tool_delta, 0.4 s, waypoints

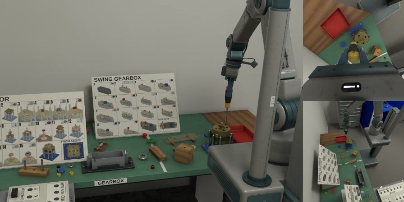R 356 579 1616, -4 100 0, -28 -1 -96, 31. Base. Camera 846, 1 36 93, 100 -2 0

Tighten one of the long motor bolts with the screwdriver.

R500501495500499513491 B500500500
